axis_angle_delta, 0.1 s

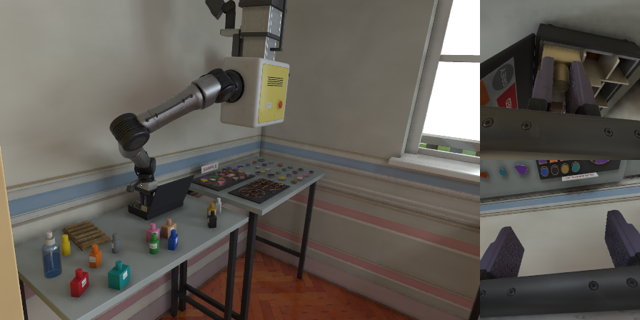R 281 -300 1442, 0 0 -100, 0 100 0, 94. L 335 330 910, -1 0 -100, 100 -4 -1, 17. Base. Camera -643 1210 1476, 48 -84 -26, -85 -52 7

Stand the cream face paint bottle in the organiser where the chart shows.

right position: 0.0 0.0 0.0
left position: 0.0 0.0 0.0; gripper: 2.8
base: 0.0 0.0 0.0
